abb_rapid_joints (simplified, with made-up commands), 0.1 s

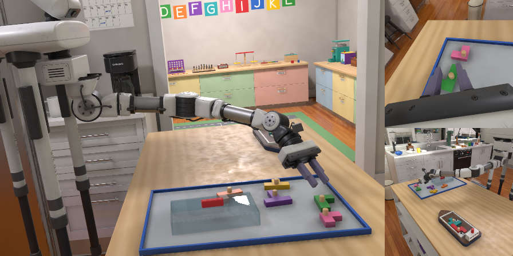R joints -8 84 92 55 68 35 32, 948 -386 80, 35 -73 -58, -90 -43 0, 30. Torso joints 620. Base. Camera 639 -1359 525, -2 97 -26, 100 0 -9
MoveAbsJ [-8.2,84.1,91.7,54.9,68.2,34.8,31.6], v10, fine, tool0;
g_MoveTo 29.6;
Set_torso [619.8];
Set_base [0.0,0.0,0.0];

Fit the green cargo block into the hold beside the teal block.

MoveAbsJ [-6.2,81.8,91.0,51.3,67.9,34.4,34.6], v150, fine, tool0;
Set_base [-0.1,-0.1,0.0];
